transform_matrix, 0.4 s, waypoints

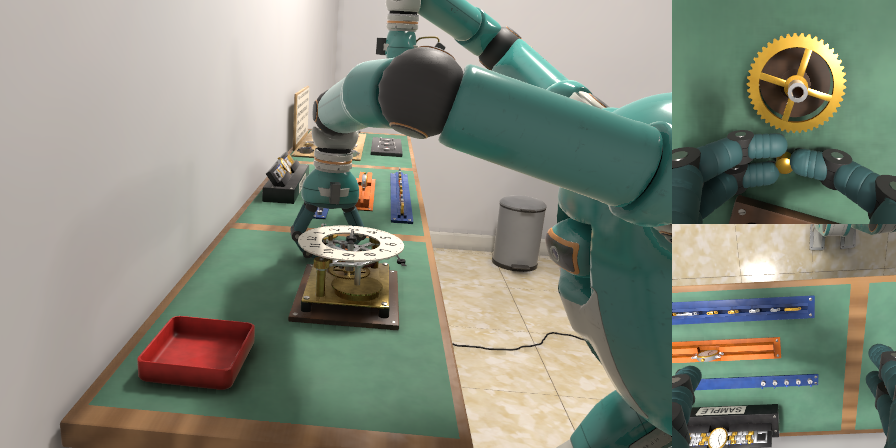R 416 -338 212, 0 0 -100, 0 100 0, 126, tips 0 -75 146, 12 74 147, -12 74 147. L 518 -51 2, 3 1 -100, -97 -25 -3, 4, tips 0 13 129, 12 -6 130, -12 -11 131. Base. Camera 445 903 355, 6 -95 -30, -100 -8 5
right matrix: -1.000 0.000 0.000 0.416 0.000 1.000 0.001 -0.338 0.000 0.001 -1.000 0.212; gripper: 0.126; thumb: 0.000 -0.075 0.146; index: 0.012 0.074 0.147; middle: -0.012 0.074 0.147
left matrix: 0.252 -0.967 0.031 0.518 -0.968 -0.252 0.007 -0.051 0.001 -0.032 -0.999 0.002; gripper: 0.004; thumb: 0.000 0.013 0.129; index: 0.012 -0.006 0.130; middle: -0.012 -0.011 0.131
base: 0.000 0.000 0.000

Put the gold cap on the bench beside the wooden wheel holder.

left matrix: 0.252 -0.967 0.030 0.518 -0.968 -0.252 0.007 -0.051 0.001 -0.031 -1.000 0.001; gripper: 0.017; thumb: 0.000 0.020 0.129; index: 0.012 -0.015 0.130; middle: -0.012 -0.018 0.131
